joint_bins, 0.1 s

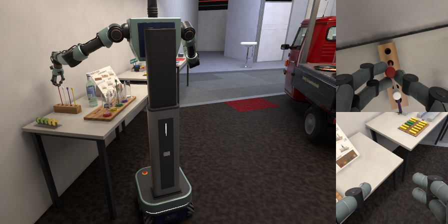R joints 31 24 126 34 -103 98, 580 -259 1298, 75 18 -64, 23 -97 0, 57, tips 0 -38 145, 12 37 146, -12 36 146. L joints 12 62 66 53 -73 115, 471 709 1039, 23 21 -95, 70 -72 1, 4, tips 0 11 145, 12 -14 147, -12 -7 146. Torso joints 867. Base. Camera -1316 328 1430, 89 -27 -38, -30 -95 -2

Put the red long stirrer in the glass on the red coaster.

128 128 128 128 128 128 116 128 128 128 128 128 128 128 128 128 130 131 130 130 124 128 0 128 128 128 128 128 128 128 128 128 128 128 128 128
